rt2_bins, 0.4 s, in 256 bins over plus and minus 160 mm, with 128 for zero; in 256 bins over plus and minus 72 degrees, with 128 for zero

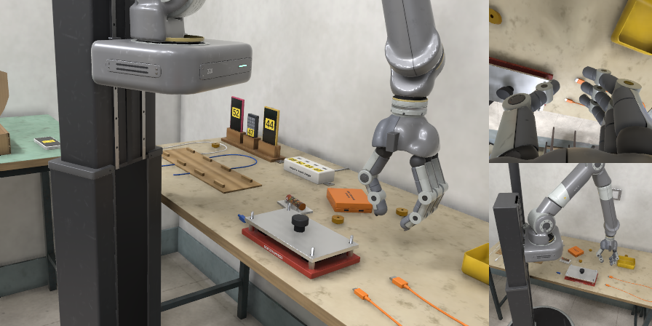R 500 93 122, 4 0 -100, 98 -21 4, 39, tips 0 -32 176, 30 30 178, 0 30 178, -30 30 178. Base. Camera 626 -799 458, -43 86 -30, 89 46 5

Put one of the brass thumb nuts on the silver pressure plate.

0 176 164 128 128 129 194 190 128 128 128 128 128 128 128 128 128 128 128 128 128 128 128
